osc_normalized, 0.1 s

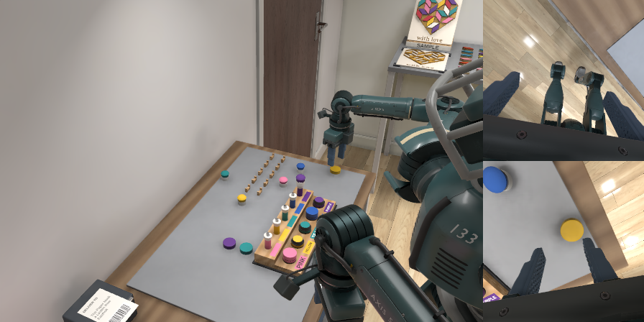R 112 -622 73, 0 1 -100, -77 -64 -1, 50. L 376 153 287, 0 0 -100, 0 -100 0, 110. Base. Camera 556 577 913, -9 -82 -56, -99 12 -3

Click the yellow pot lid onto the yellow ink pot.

[-0.016, -0.026, -0.029, -0.004, 0.001, -0.016, 0.08, 0.000, 0.000, 0.000, 0.000, 0.000, 0.000, -1.00, 0.000, 0.000, 0.000]
